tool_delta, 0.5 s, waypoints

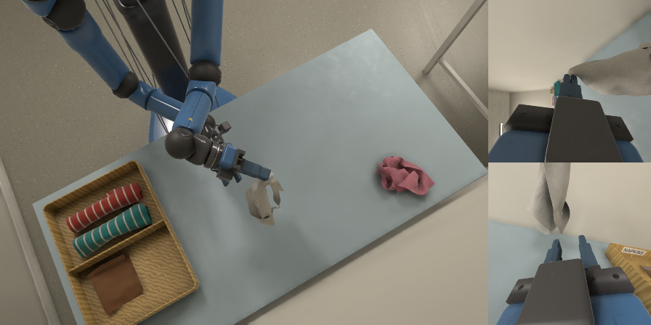R -90 1163 324, 43 -5 -90, -83 -41 -37, 36. L 12 911 267, 91 34 -26, -32 94 10, 2. Base. Camera 1318, -4 95 31, 100 4 0

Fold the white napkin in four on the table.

R503487510486503495500 L515499497500483493502 B500501500
